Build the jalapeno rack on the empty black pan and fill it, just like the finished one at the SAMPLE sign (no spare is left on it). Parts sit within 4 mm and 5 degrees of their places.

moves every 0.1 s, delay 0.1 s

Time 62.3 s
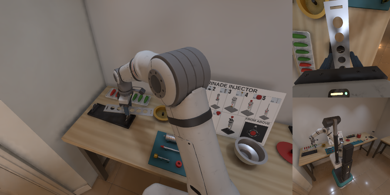C543 R468642377501600500484500401056e511539307 E516543

R452511525501508500500
R453514524501510500500
R454516523501511501500
R459518521501511501500
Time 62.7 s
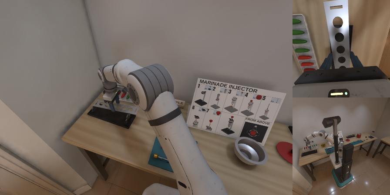C543 R447648387502600500470501405056e498555316 E516543

R474519514500507500500
R489518506500503500500
R498510502
R501503500
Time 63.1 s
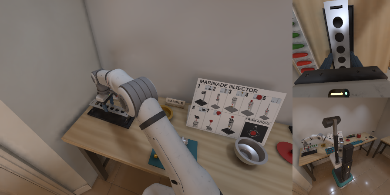C543 R440655391502600500463501407056e492565321 E516543

hold
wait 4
R500498499
hold
hold
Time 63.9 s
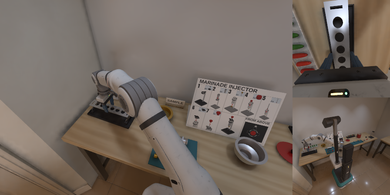C543 R440655391501600501463501407056e492565321 E516543

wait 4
R500500500
R500502500
R500504499
R500505499501500500500
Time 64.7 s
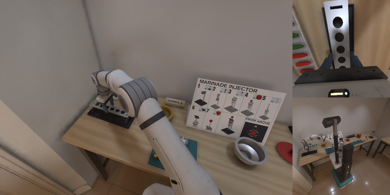C543 R440657391501600501463501407056e492565321 E516543

R500504499
R500504500
R500504500
R500504500
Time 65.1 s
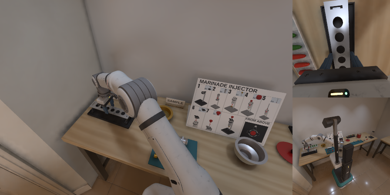C543 R440659391501600501463502407056e492566321 E516543

R500504499
R500505499
R500505500
R500504500
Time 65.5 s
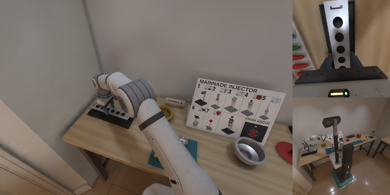C543 R440662390502600501463502407056e492567321 E516543

R500504500
R500504499
R500503499
R500501500
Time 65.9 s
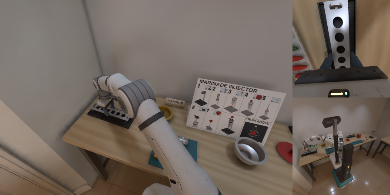C543 R440663390501600501463502407056e491568322 E516543

R501501500
R500499500
R500499500
hold
hold
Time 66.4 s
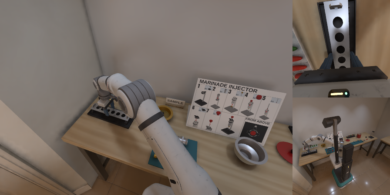C543 R440663390501600501463502407056e491568322 E516543

hold
hold
R500500500500500500510
hold
hold
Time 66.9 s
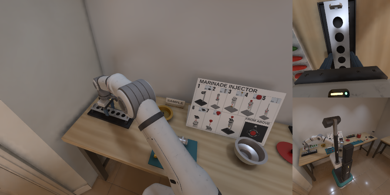C543 R440663391501600501463502407062e491568322 E516543

hold
hold
hold
R501491500
R502482499500499500500
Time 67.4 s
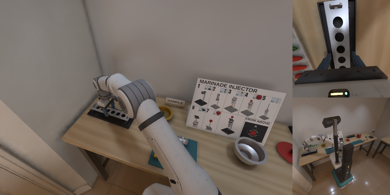C543 R440662390501600501463502407066e492567321 E516543

R509476495499496501500
R518474491498492501468
R529474487498487501500
R537478483498483501500
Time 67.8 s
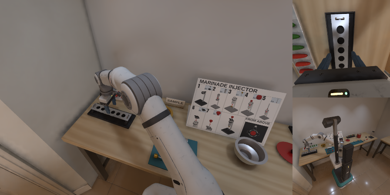C543 R447652387500600499475499403061e498557318 E516543

R541481481497482501500
R542482481496483501500
R543485481497484501500
R544488480497484501500
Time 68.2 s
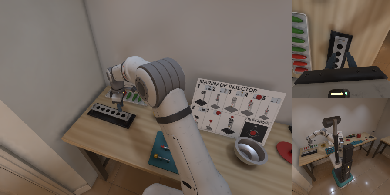C543 R466644379499600495500495400034e509543311 E516543

R546491479497485500500
R548494479497486500500
R549497478498487500500
R550499478498488500500
